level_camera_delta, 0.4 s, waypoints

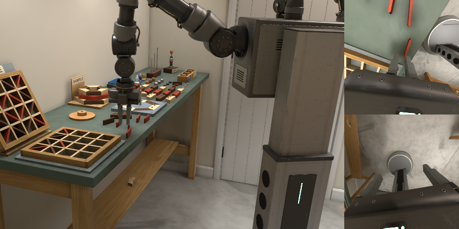R 499 202 1654, 0 100 0, 98 0 18, 110. L -160 439 1273, -1 100 0, 100 1 -9, 18. Base. Camera 505, 1 30 95, 100 -5 0

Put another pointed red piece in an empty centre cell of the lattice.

R500500500 L516515514500504499500 B500500500
